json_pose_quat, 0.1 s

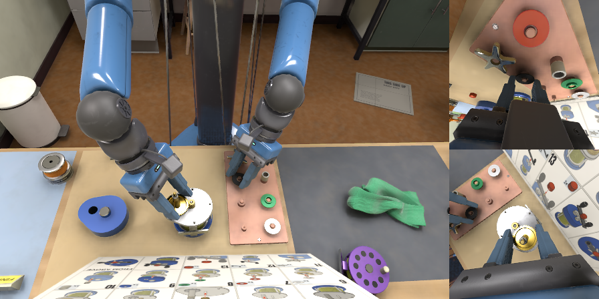R 545 -1 88, 13 45 -88, 96 -29 0, 44. L 434 116 31, 35 -30 -89, 66 75 0, 34. Base. Camera 797 95 600, -61 -3 -79, -10 99 4
{"right": {"position": [0.545, -0.001, 0.088], "rotation": [0.145, -0.779, -0.579, -0.192], "gripper": 0.044}, "left": {"position": [0.434, 0.116, 0.031], "rotation": [0.223, 0.345, 0.908, -0.083], "gripper": 0.034}, "base": [0.000, 0.000, 0.000]}

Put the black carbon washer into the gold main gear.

{"right": {"position": [0.545, -0.002, 0.086], "rotation": [0.144, -0.779, -0.579, -0.192], "gripper": 0.059}, "left": {"gripper": 0.032}}
